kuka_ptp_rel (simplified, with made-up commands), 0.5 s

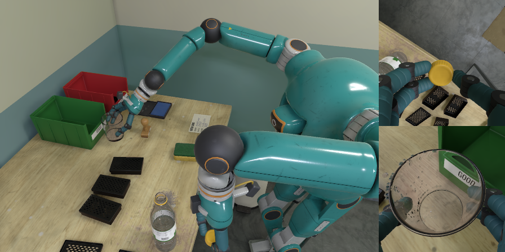R joints 110 55 -111 76 72 -22 135, 739 -187 80, 72 22 -66, 36 -93 8, 68, tips 0 -46 145, 12 40 146, -12 38 146. L joints 142 84 -121 82 -61 92 116, 486 414 252, 0 0 -100, -15 99 0, 22, tips 0 20 145, 12 -20 146, -12 -17 146. Torso joints 458. Camera 567 709 778, -10 -77 -63, -99 14 -1

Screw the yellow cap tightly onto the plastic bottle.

R: PTP_REL {A1 -3.66, A2 -1.30, A3 1.46, A4 -2.38, A5 -0.62, A6 0.91, A7 3.00}
R: GRIP(53.0)
L: PTP_REL {A1 0.00, A2 0.03, A3 -0.01, A4 0.08, A5 -0.02, A6 -0.01, A7 0.05}
L: GRIP(7.6)
